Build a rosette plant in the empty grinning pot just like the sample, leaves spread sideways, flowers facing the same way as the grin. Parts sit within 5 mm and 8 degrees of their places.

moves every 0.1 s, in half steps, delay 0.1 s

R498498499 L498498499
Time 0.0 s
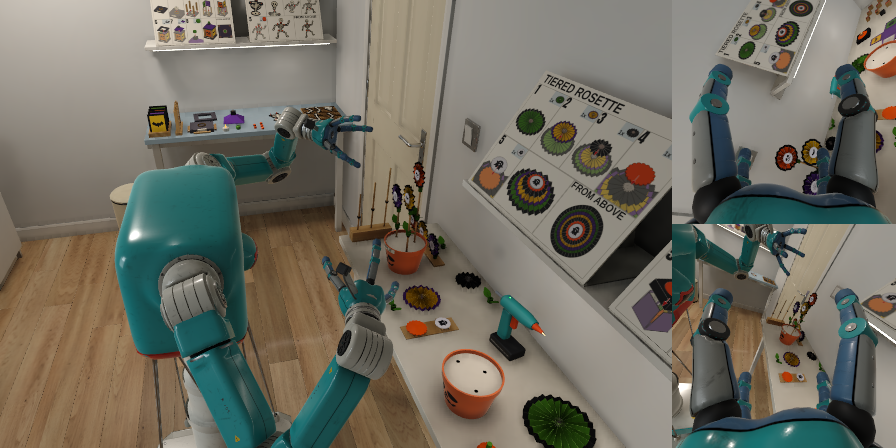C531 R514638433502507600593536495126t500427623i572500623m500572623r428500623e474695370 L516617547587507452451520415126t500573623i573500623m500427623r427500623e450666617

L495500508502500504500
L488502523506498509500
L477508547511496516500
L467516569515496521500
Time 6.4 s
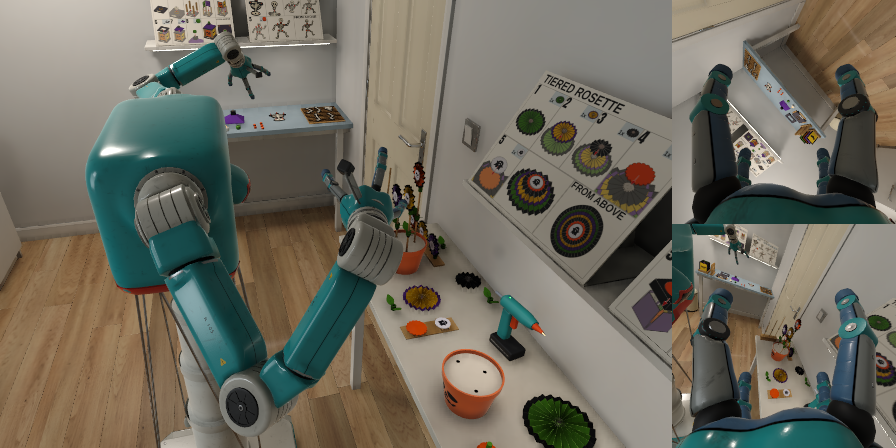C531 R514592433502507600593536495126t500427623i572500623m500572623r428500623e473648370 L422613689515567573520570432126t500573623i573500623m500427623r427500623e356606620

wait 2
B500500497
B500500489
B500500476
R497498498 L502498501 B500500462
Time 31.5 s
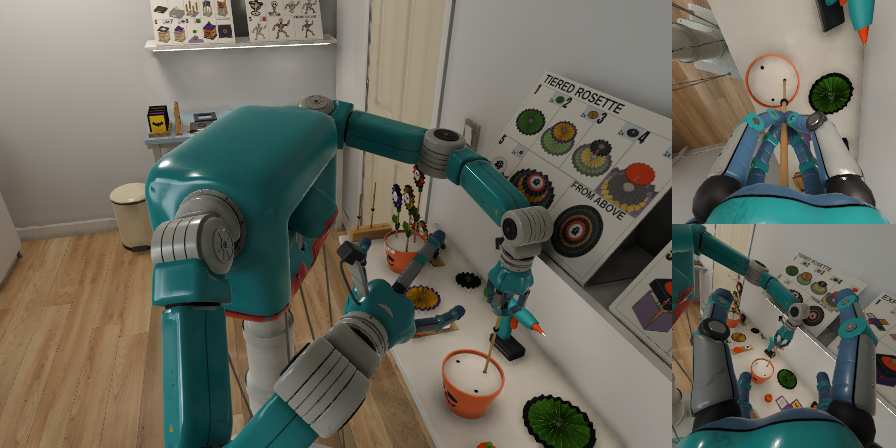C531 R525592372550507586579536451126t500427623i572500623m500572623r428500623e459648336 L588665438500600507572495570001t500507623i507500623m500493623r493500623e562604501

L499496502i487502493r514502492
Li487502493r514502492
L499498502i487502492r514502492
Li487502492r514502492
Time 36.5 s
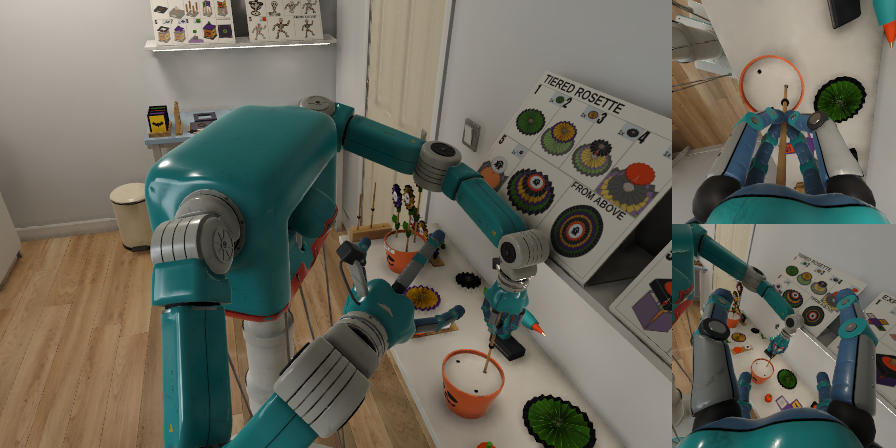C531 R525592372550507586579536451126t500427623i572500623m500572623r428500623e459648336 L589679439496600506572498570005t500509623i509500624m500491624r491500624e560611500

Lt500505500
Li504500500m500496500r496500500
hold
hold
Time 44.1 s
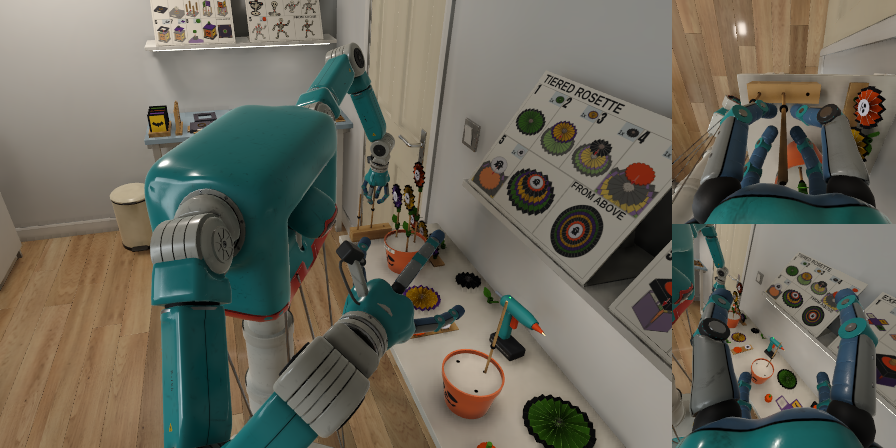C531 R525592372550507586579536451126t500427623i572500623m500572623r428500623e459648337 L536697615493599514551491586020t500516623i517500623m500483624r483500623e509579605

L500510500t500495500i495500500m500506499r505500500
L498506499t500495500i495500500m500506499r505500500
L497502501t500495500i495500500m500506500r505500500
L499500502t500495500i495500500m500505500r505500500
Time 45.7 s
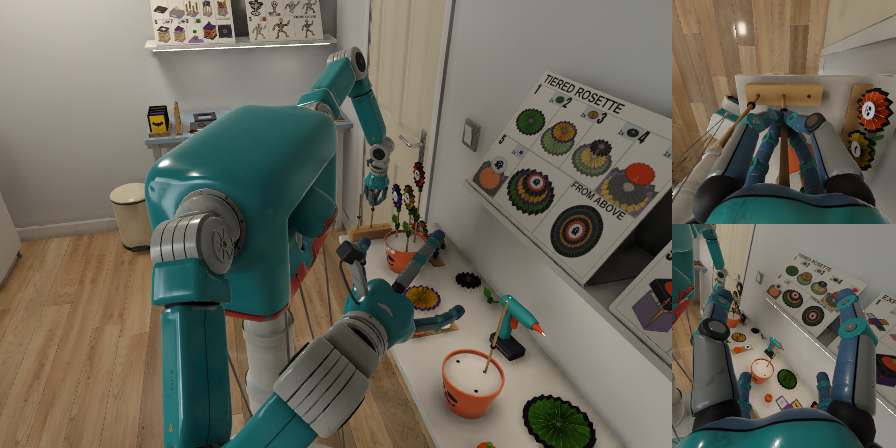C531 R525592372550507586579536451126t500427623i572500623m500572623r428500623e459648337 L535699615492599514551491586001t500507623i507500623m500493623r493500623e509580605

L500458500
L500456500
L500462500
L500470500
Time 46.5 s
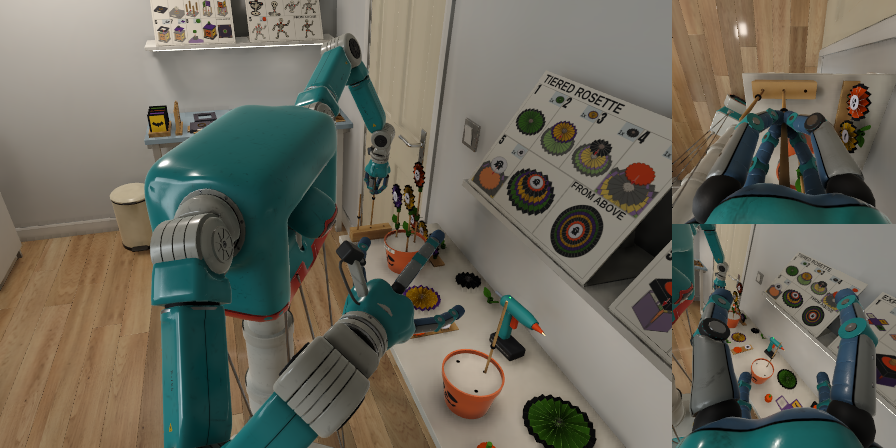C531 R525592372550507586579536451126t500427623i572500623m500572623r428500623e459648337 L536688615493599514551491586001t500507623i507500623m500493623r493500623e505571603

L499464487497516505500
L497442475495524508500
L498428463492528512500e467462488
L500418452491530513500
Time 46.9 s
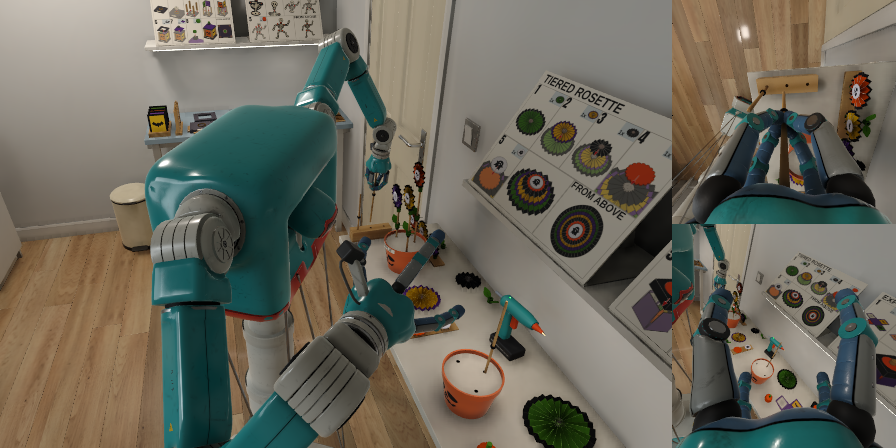C531 R525592372550507586579536451126t500427623i572500623m500572623r428500623e459648337 L536679611490599513562497578001t500507623i507500623m500493623r493500623e501564601

L498414447491532513500
L498412440490534512500
L500414433491532511500
L501418427491532511500
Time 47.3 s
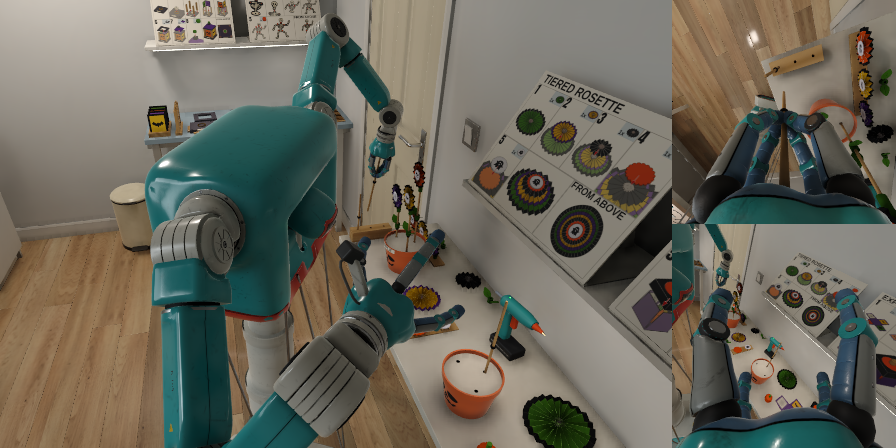C531 R525592372550507586579536451126t500427623i572500623m500572623r428500623e459648336 L535661599483598509579508561001t500507623i507500623m500493623r493500623e493556597

L503422426492532509500
L505428422491530506500
L503430417491530506500e487502501
L506434413492530505500
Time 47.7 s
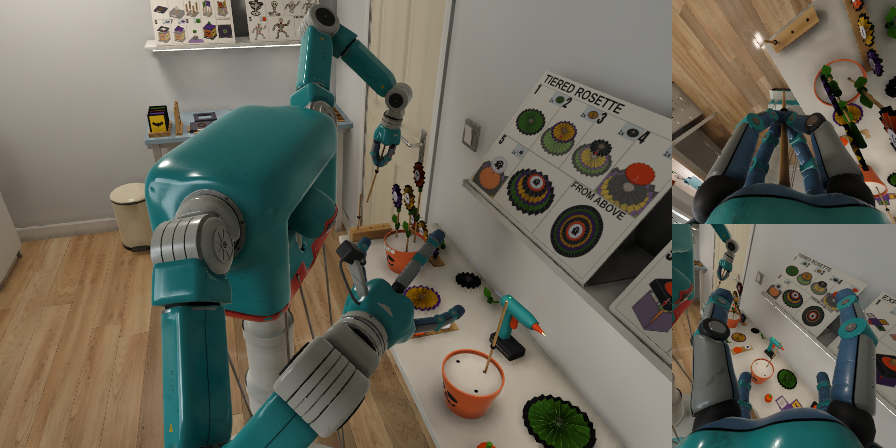C531 R525592372550507586579536451126t500427623i572500623m500572623r428500623e459648336 L536647585480598508589514543001t500507623i507500623m500493623r493500623e489553596

L508440410492530505500
L509446408493528503500
L511450405493528500500
L510454402493528500500
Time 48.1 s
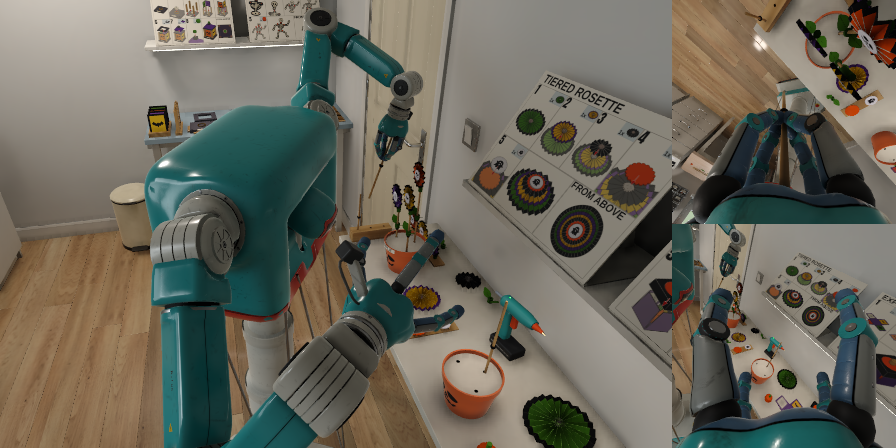C531 R525592372550507586579536451126t500427623i572500623m500572623r428500623e459648336 L538633563480598508596519519001t500507623i507500623m500493623r493500623e494558598

L512458400493530500500
L515464398492530497500
L516468397493528496500
L516474397493528496500e651590461
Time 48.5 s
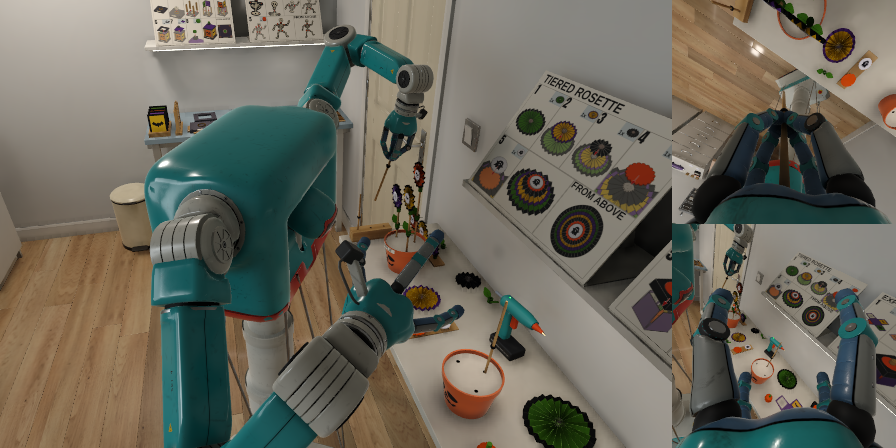C531 R525592372550507586579536451126t500427623i572500623m500572623r428500623e459648336 L541624542483598508598517496001t500507623i507500623m500493623r493500623e519575600

L519478396493528496500e645568434
L520482394493528496500e630544412
L519488393494528494500e607516407
L520494394495528492500e585490405
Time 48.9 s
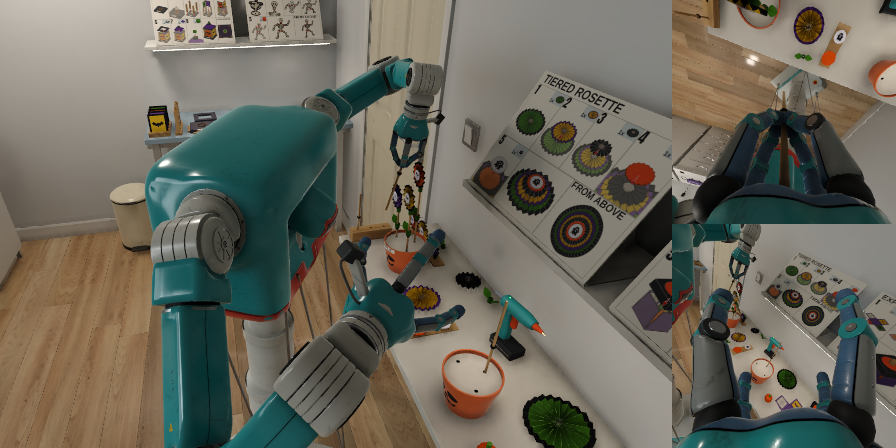C531 R525592372550507586579536451126t500427623i572500623m500572623r428500623e459648336 L545620519488599507596513475001t500507623i507500623m500493623r493500623e547584583

L523496394494528491500e568478406
L526500396493528493500e556484410
L528504397493530493500e549494405
L527510399494530491500e539490409
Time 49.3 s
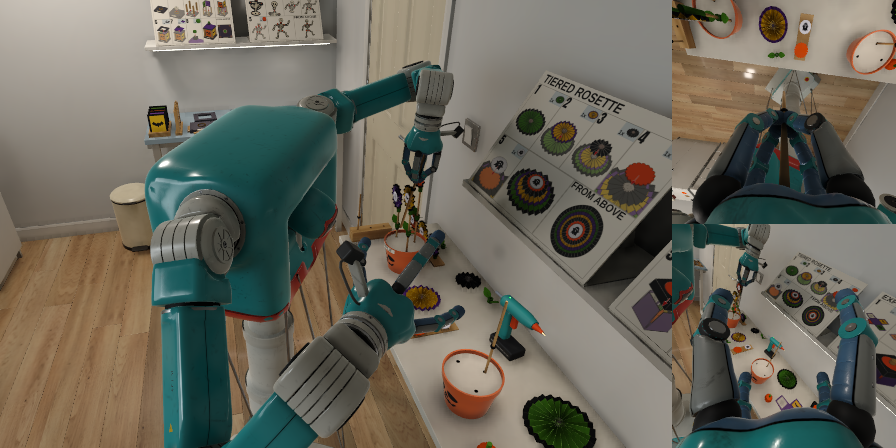C531 R525592372550507586579536451126t500427623i572500623m500572623r428500623e459648336 L551620496495600505589507455001t500507623i507500623m500493623r493500623e560581562

L529516400495530490500e531490411
L530520401495530490500
L532524402495528492500
L534528406495528492500r512500493
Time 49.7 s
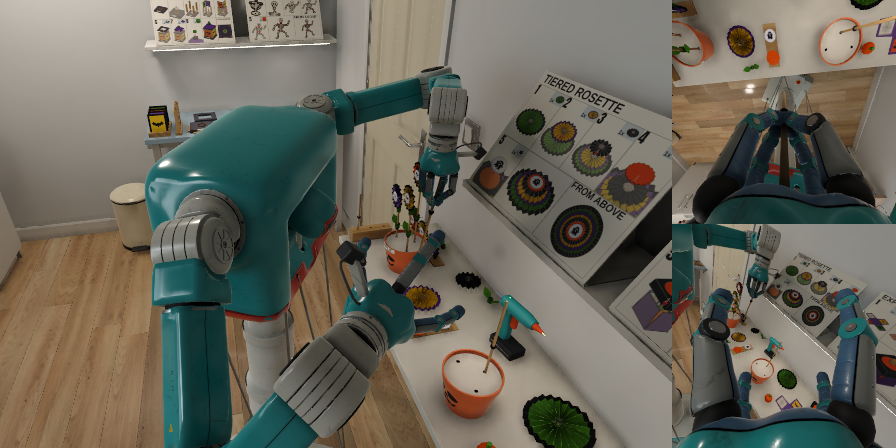C531 R525592372550507586579536451126t500427623i572500623m500572623r428500623e459648336 L557624477501600503578501438001t500507623i507500623m500493623r493500623e565580547

L536534407497530491500
L536540411497532491500
L536546414495530492500
L538552418495530492500
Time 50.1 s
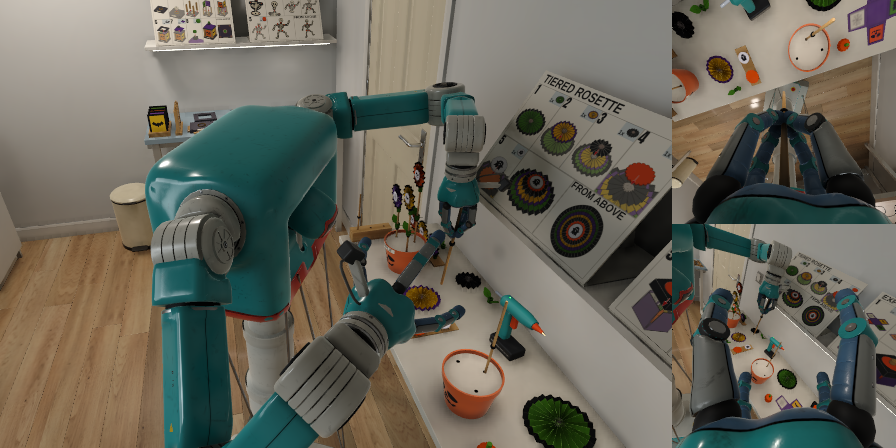C531 R525592372550507586579536451126t500427623i572500623m500572623r428500623e459648336 L566633454507600499560495420001t500507623i507500623m500493623r493500623e567587525

L539558421495530492500
L538566429497530493500
L535574437499528494500
L532584447499526494500
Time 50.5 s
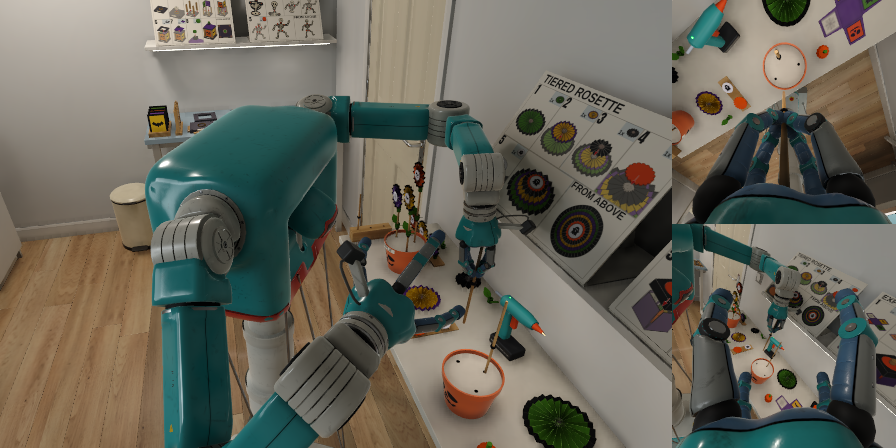C531 R525592372550507586579536451126t500427623i572500623m500572623r428500623e459648336 L574646438511599495541491409001t500507623i507500623m500493623r493500623e565595511

L528590456498524496500
L522592469499518497500
L516586479499512497500
L508566488498508499500
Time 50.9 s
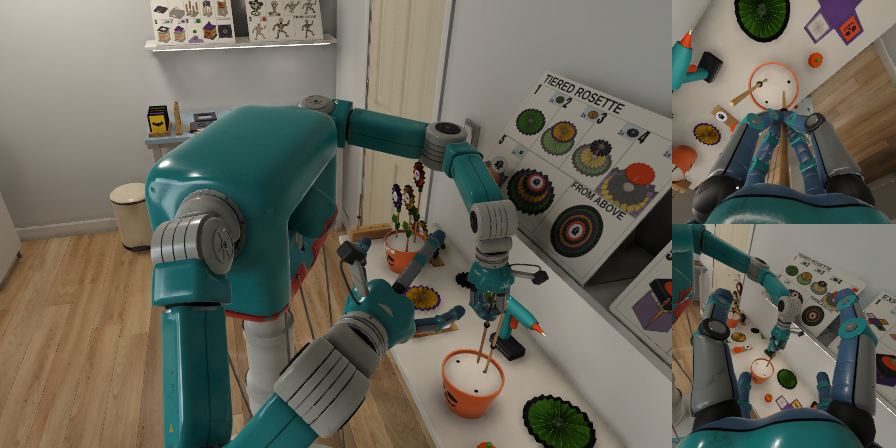C531 R525592372550507586579536451126t500427623i572500623m500572623r428500623e459648336 L579663429512599494527491404001t500507623i507500623m500493623r493500623e563603504

L503544495498506499500
L501522498
hold
hold
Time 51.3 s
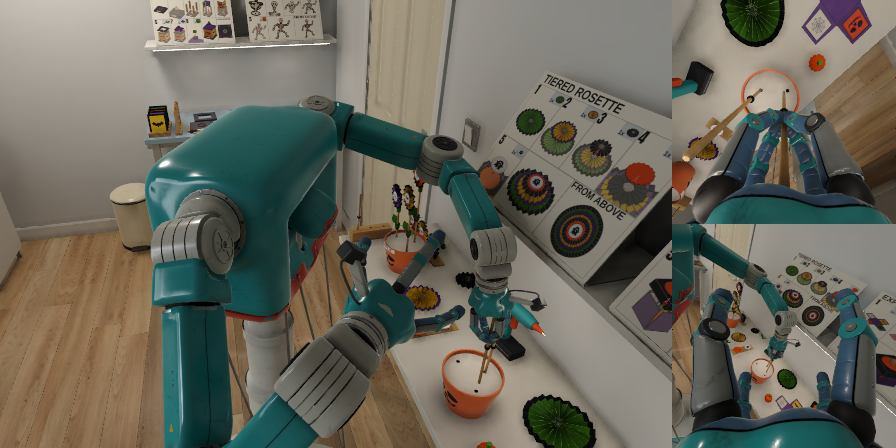C531 R525592372550507586579536451126t500427623i572500623m500572623r428500623e459648336 L581675427513599493523490403001t500507623i507500623m500493623r493500623e561609501

hold
hold
hold
hold
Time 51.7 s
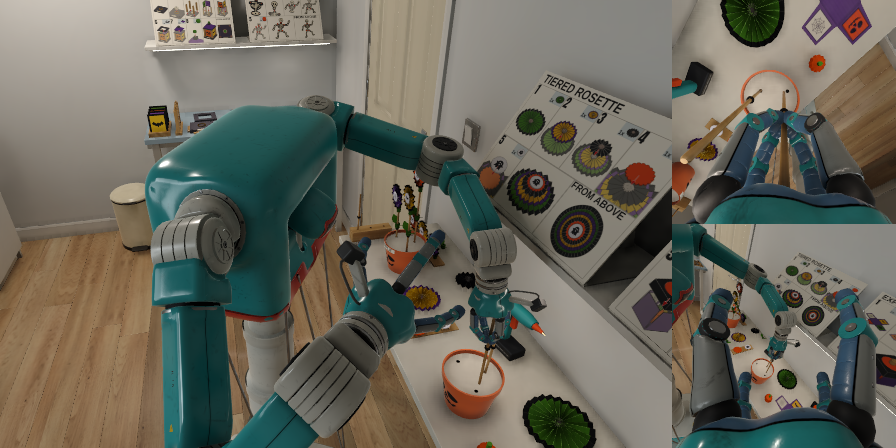C531 R525592372550507586579536451126t500427623i572500623m500572623r428500623e459648336 L581675427513599493523490403001t500507623i507500623m500493623r493500623e561609502

hold
L497500501
L497502498
L495506497
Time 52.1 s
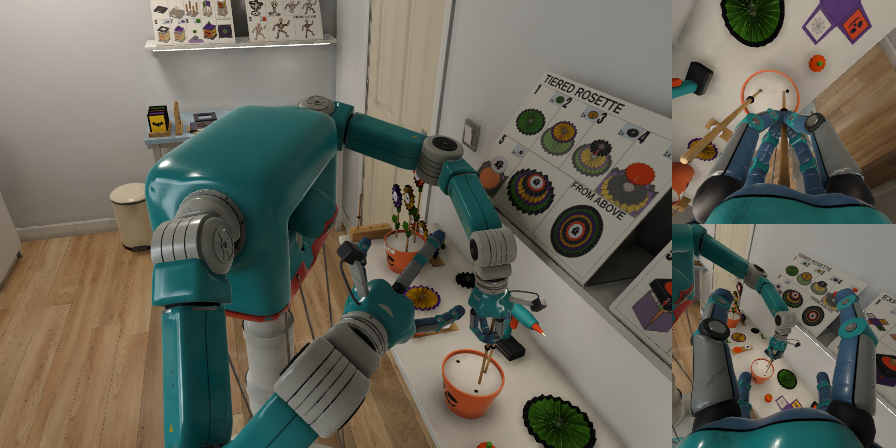C531 R525592372550507586579536451126t500427623i572500623m500572623r428500623e459648336 L581675427513599493523490403001t500507623i507500623m500493623r493500623e561609501

L495506497
L494506498
L495506497
L493506496
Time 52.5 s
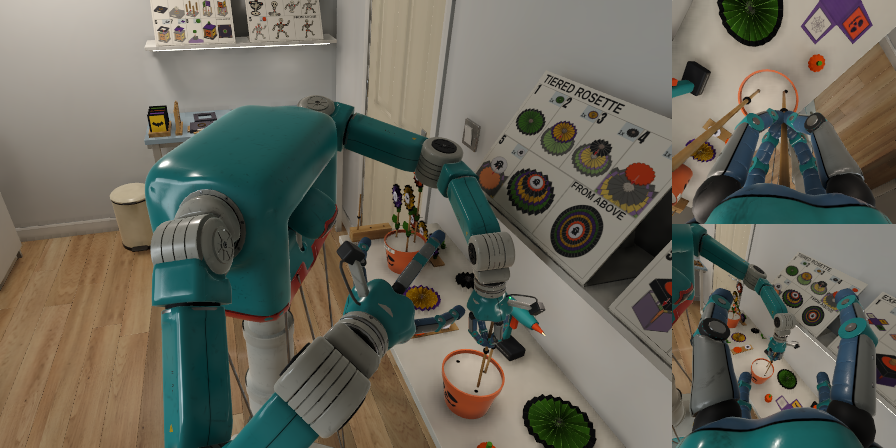C531 R525592372550507586579536451126t500427623i572500623m500572623r428500623e459648336 L580676427513599493523490403001t500507623i507500623m500493623r493500623e561610501

L493506496
L497506498
L498506499
L499506502
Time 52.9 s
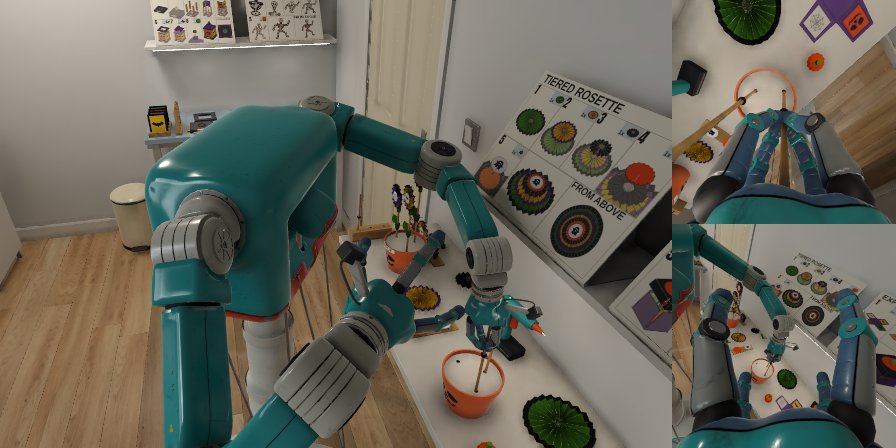C531 R525592372550507586579536451126t500427623i572500623m500572623r428500623e459648336 L579678426513599493523490403001t500507623i507500623m500493623r493500623e560611500

L499508502
L499508502
L497508501
L497504501
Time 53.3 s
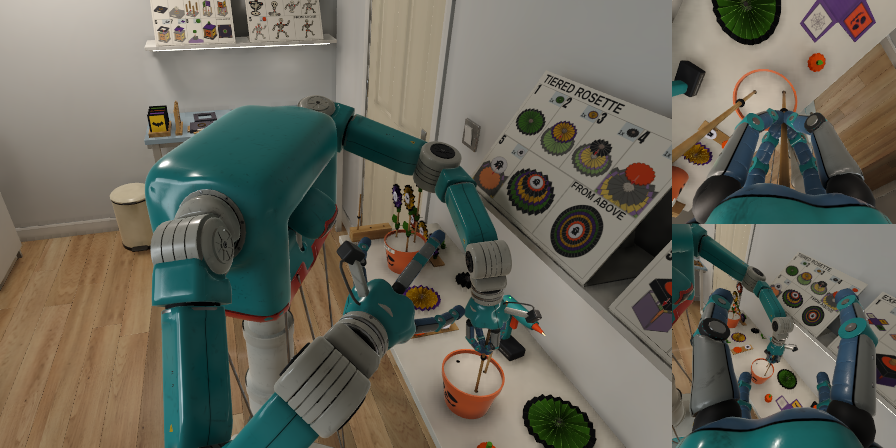C531 R525592372550507586579536451126t500427623i572500623m500572623r428500623e459648336 L579681426513599492523490403001t500507623i507500623m500493623r493500623e560612500

hold
hold
hold
hold
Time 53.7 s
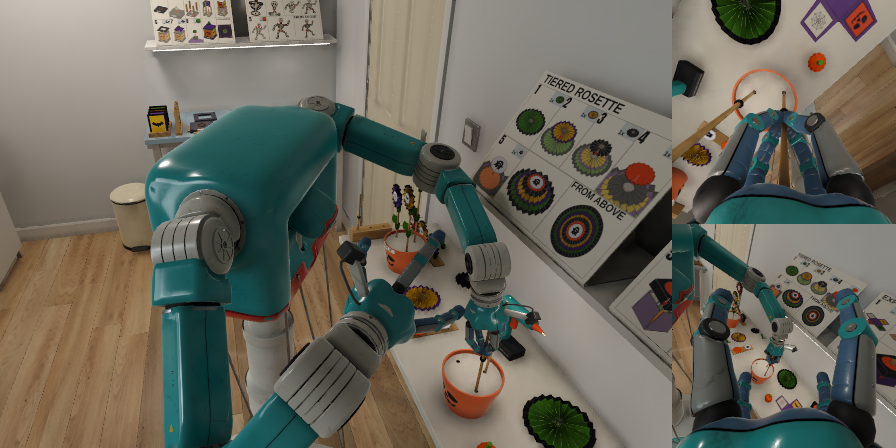C531 R525592372550507586579536451126t500427623i572500623m500572623r428500623e459648336 L579681426513599492523490403001t500507623i507500623m500493623r493500623e559613500

L500506500
L500514500
L499520502501500503500
L500522500
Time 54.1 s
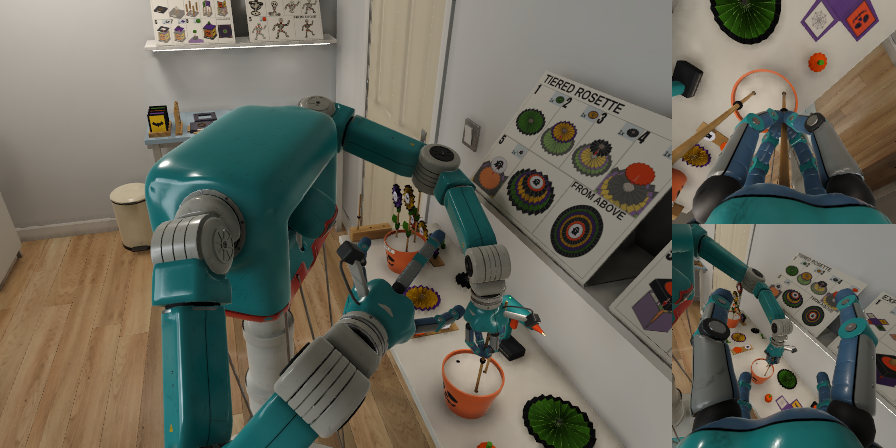C531 R525592372550507586579536451126t500427623i572500623m500572623r428500623e459648336 L579684426513599493523490403001t500507623i507500623m500493623r493500623e559614499

L500524500498500503500
L499524502
L499518502499500502500
L500514500
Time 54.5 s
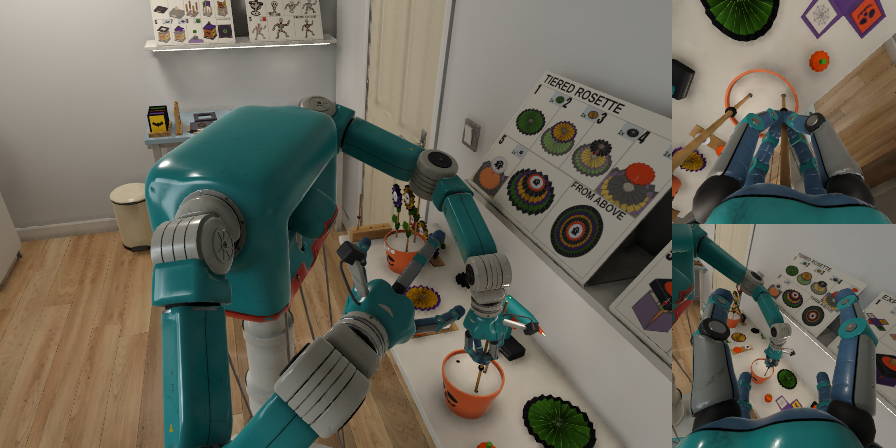C531 R525592372550507586579536451126t500427623i572500623m500572623r428500623e459648336 L580689426510599492523490403001t500507623i507500623m500493623r493500623e558617498

L497510501
L497508501
hold
hold
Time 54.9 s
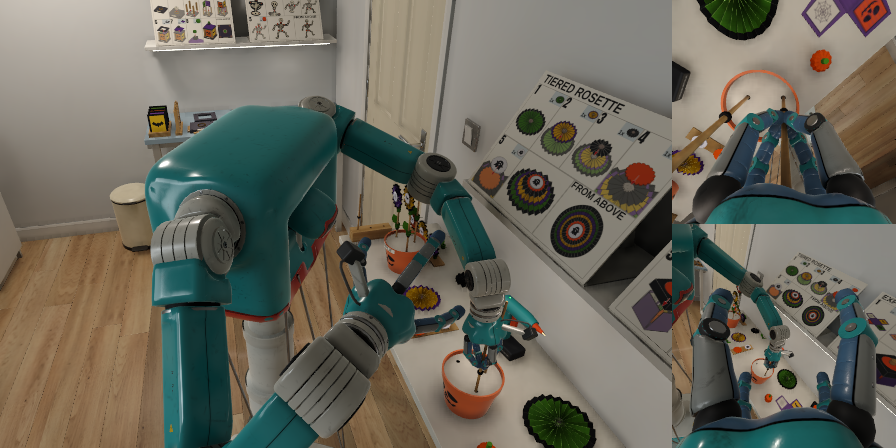C531 R525592372550507586579536451126t500427623i572500623m500572623r428500623e459648336 L580692426510599492523490403001t500507623i507500623m500493623r493500623e557618498

hold
Lt500492496i490500495m500511494r508500496
Lt500497498i497500498m500504498r503500498
Lt500501500i501500500m500499500r499500500
Lt500502500i502500500m500498500r498500500
Lt500503500i503500500m500497500r497500500
Lt500504500i504500500m500496500r496500500
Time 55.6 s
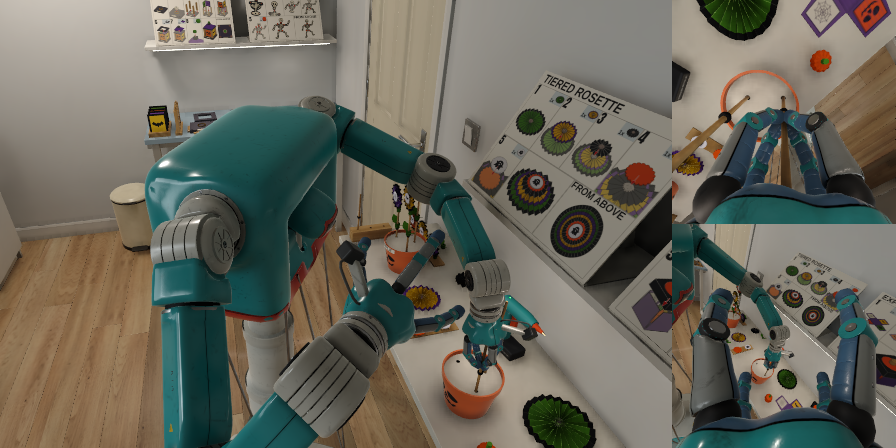C531 R525592372550507586579536451126t500427623i572500623m500572623r428500623e459648336 L580692426510599492523490403004t500509624i509500624m500491624r491500623e557618498

Lt500506500i506500500m500494500r495500500
Lt500504500i504500500m500496500
hold
hold
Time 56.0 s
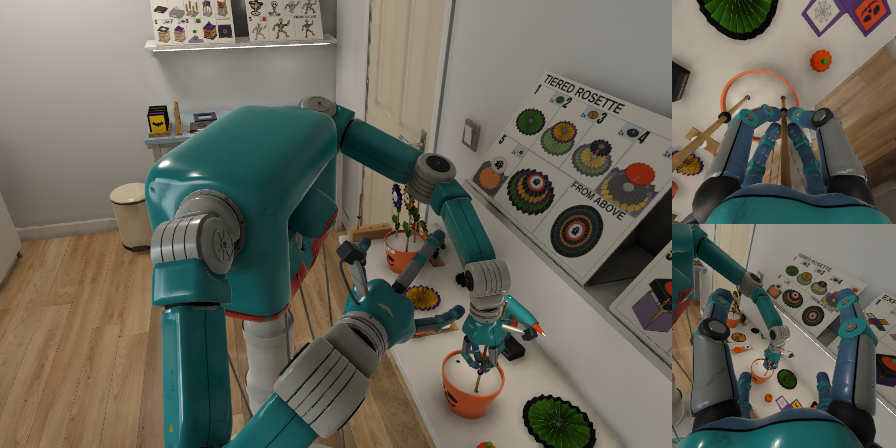C531 R525592372550507586579536451126t500427623i572500623m500572623r428500623e459648336 L580692426510599492523490403015t500515624i514500623m500486624r486500623e557619498

hold
hold
L499476502t500507500i508500500m500492500r492500500
L499452502t500508500
L500426500i507500500
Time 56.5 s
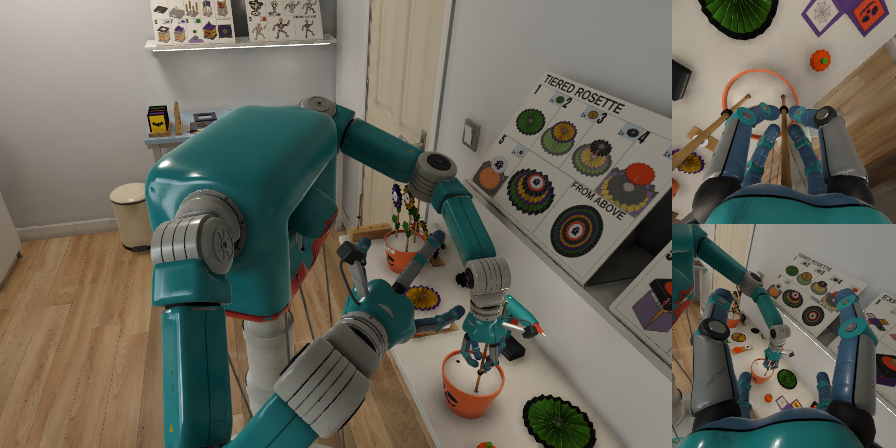C531 R525592372550507586579536451126t500427623i572500623m500572623r428500623e459648336 L580689426510599492523490403022t500518624i517500623m500483623r482500623e557618498

L498412499
L497404501
L497402501500498500500
L494396501500496500500
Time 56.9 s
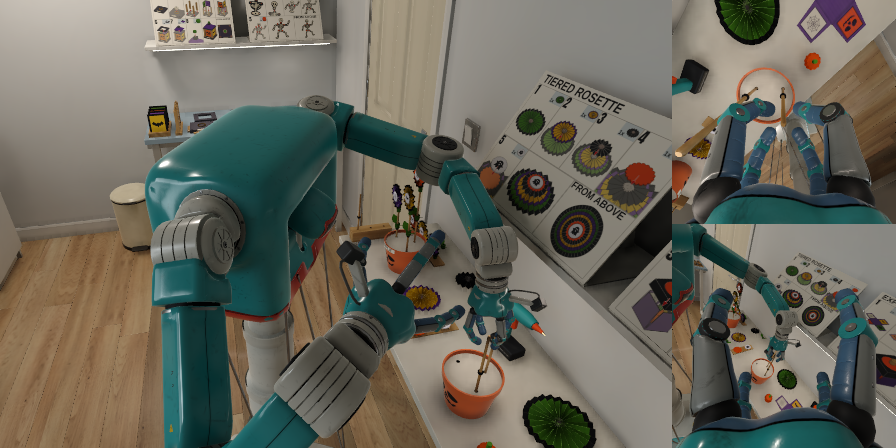C531 R525592372550507586579536451126t500427623i572500623m500572623r428500623e459648336 L579668426510599492524489403031t500523624i522500623m500478624r478500623e562605501

L493390503500494500500
L493390503500494500500
L491390503500494500500
L488390507501492498500
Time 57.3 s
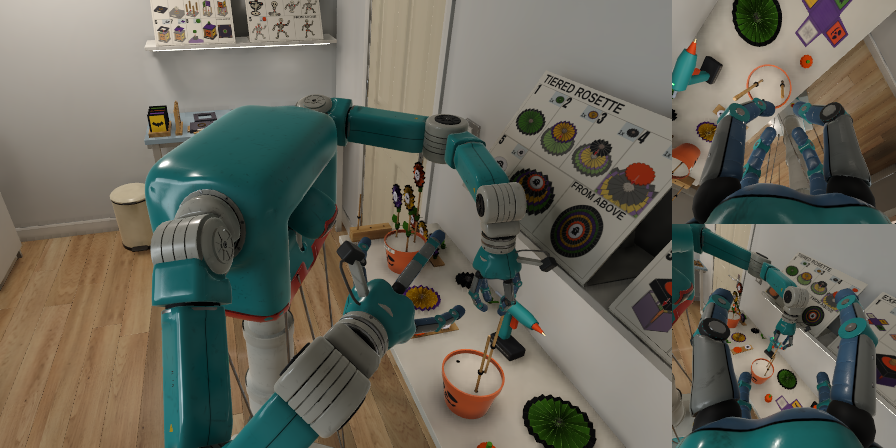C531 R525592372550507586579536451126t500427623i572500623m500572623r428500623e459648336 L579648426511599492527489404031t500523624i522500623m500478624r478500623e563596502

L485392512501490498500
L484392518501486498500
L480396523501484498500
L477398535500480496500
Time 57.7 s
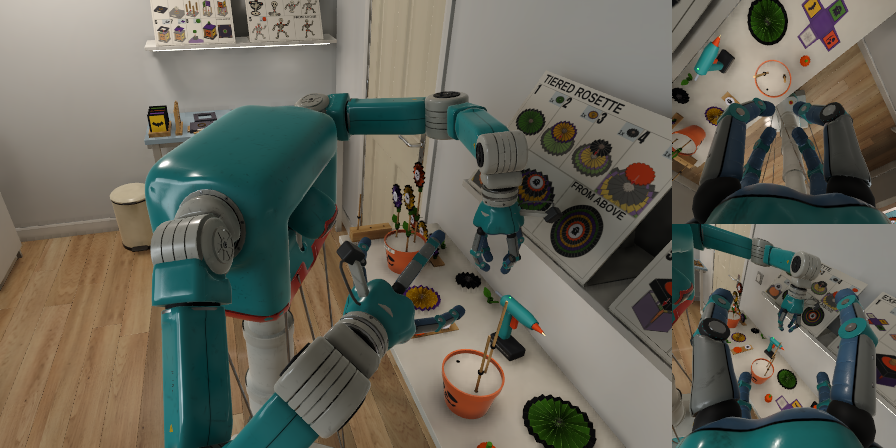C531 R525592372550507586579536451126t500427623i572500623m500572623r428500623e459648336 L575622430513599494537489408031t500523624i522500623m500478624r478500623e562579505

L474406548500476496500
L474418562500470496500
L474430574499466497500e494440561
L475446584501464498500e489430573
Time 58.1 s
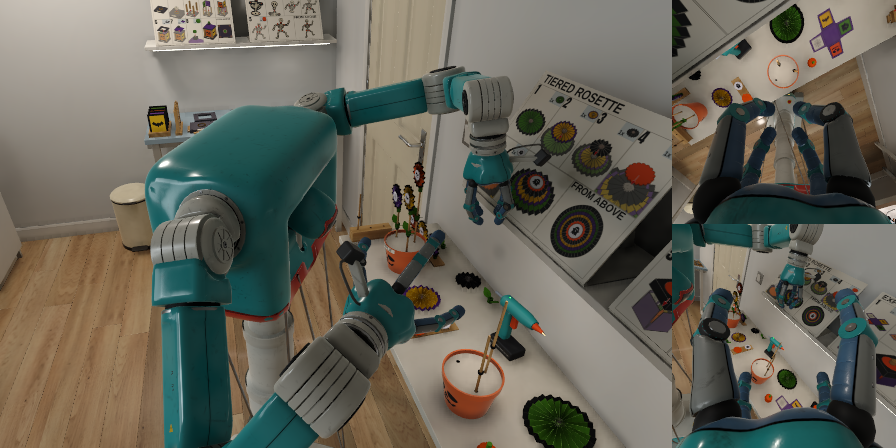C531 R525592372550507586579536451126t500427623i572500623m500572623r428500623e459648336 L570605443518598497555487418031t500523624i522500623m500478624r478500623e562567515

L475460586501464498500e487446575
L478472590500462500500e492470576
L481482592500462500500
L484488595500464500500
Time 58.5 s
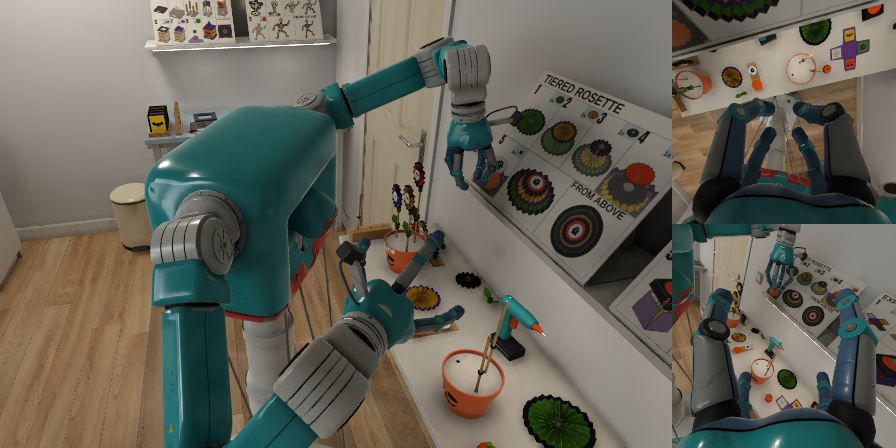C531 R525592372550507586579536451126t500427623i572500623m500572623r428500623e459648336 L566599462519598502576486436031t500523624i522500623m500478624r478500623e560559532

L482494598500464500500
L482498598500464500500
L484504599500462500500
L485508602499462502500
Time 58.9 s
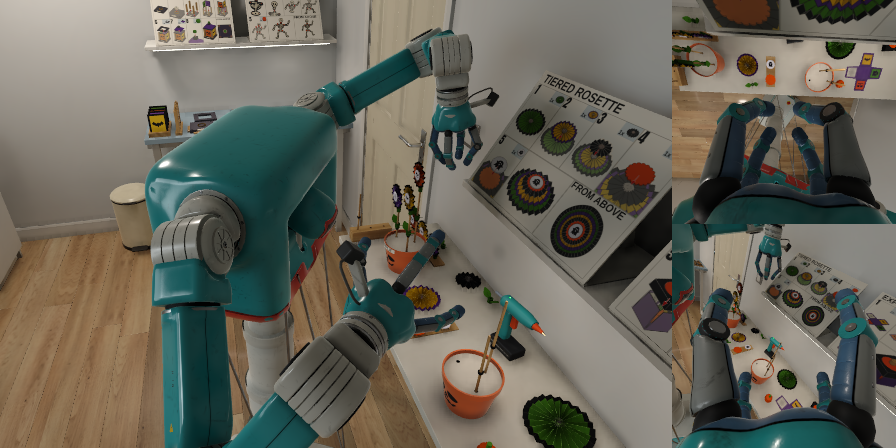C531 R525592372550507586579536451126t500427623i572500623m500572623r428500623e459648336 L563598481519598506588486456031t500523624i522500623m500478624r478500623e557558546

L485512602499464502500
L485514605499464502500
L484518606499464502500
L484522603499464502500e439512592
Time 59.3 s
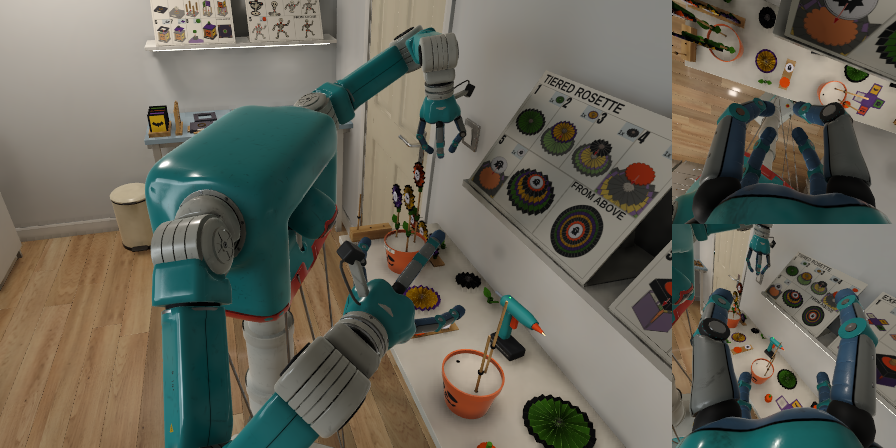C531 R525592372550507586579536451126t500427623i572500623m500572623r428500623e459648336 L560602506515598510598486485031t500523624i522500623m500478624r478500623e547562572

L485524602499464502500
L485526602499464502500
L485528602500466500500
L485530602500466500500
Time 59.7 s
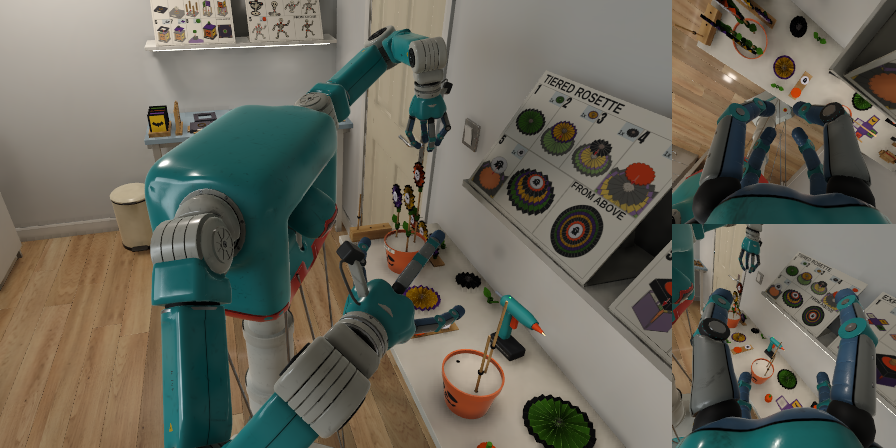C531 R525592372550507586579536451126t500427623i572500623m500572623r428500623e459648337 L557608528512599512598487512031t500523624i522500623m500478624r478500623e530565590

L483534601499468502500
L481536600499468502500
L481538600501468503500
L482542595499468502500
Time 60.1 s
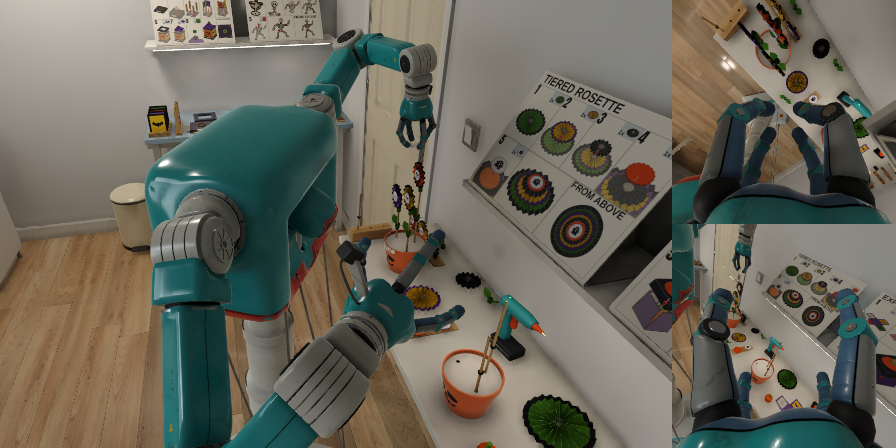C531 R525592372550507586579536451126t500427623i572500623m500572623r428500623e459648337 L553617549507599514593488535031t500523624i522500623m500478624r478500623e508569602

L480546594499470502500
L478546593500472500500
L477548592500472500500e417504504
L476552589500472500500
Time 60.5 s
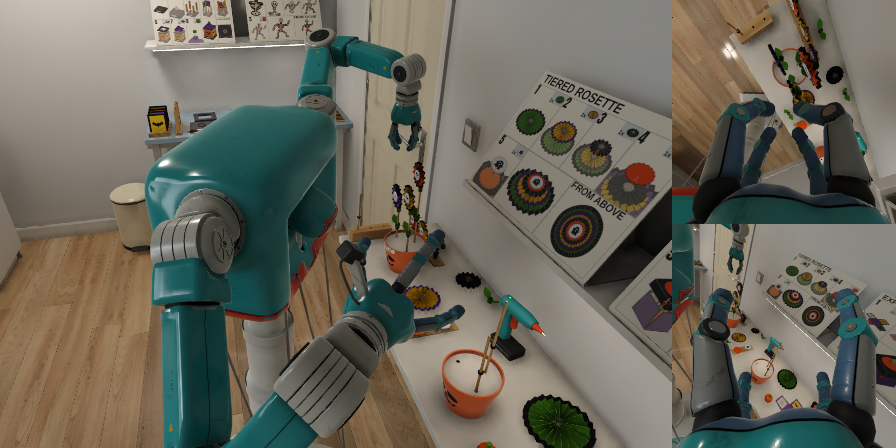C531 R525592372550507586579536451126t500427623i572500623m500572623r428500623e459648337 L549627569503599514583489555031t500523624i522500623m500478624r478500623e488569604

L476556589500472500500
L474558585500474500500
L472562582500476500500
L469564578500478500500e468500494
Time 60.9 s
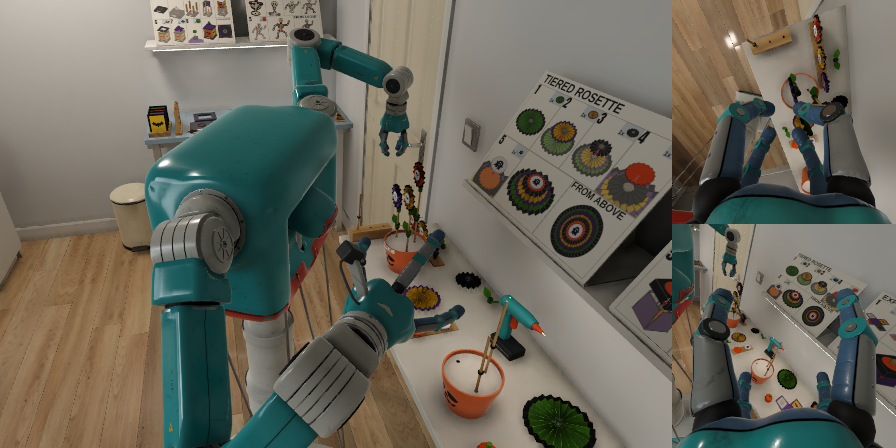C531 R525592372550507586579536451126t500427623i572500623m500572623r428500623e459648337 L544639586501599514572490568031t500523624i522500623m500478624r478500623e479568603

L467568574500478500500
L464572567500480500500
L463574562500482500500
L459578557500484500500e506504502
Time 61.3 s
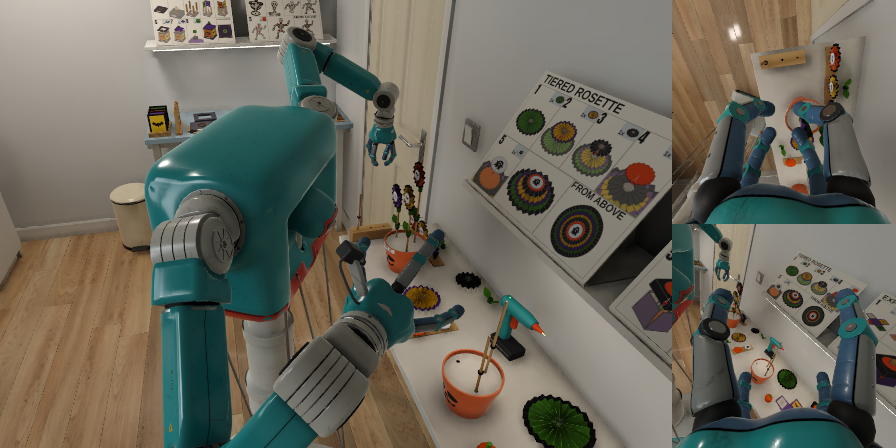C531 R525592372550507586579536451126t500427623i572500623m500572623r428500623e459648336 L536656603498599513559491580031t500523624i522500623m500478624r478500623e474568602

L457582548502486501500
L457582537502490501500e533496504
L460574529500492500500e543492504
L468558517501494498500e536496504
